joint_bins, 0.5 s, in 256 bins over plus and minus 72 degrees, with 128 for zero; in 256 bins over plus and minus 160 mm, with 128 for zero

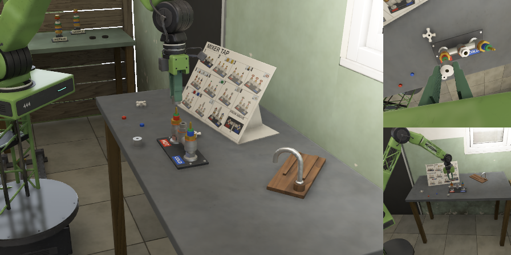R joints 10 35 100 -5 41 -51, 857 -149 141, 7 -7 -100, 71 -70 10, 26. Torso joints 563. Base. Camera 1435 -1300 616, -38 83 -40, 91 42 0

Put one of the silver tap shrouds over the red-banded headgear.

128 128 129 129 127 127 47 128 128 128 128
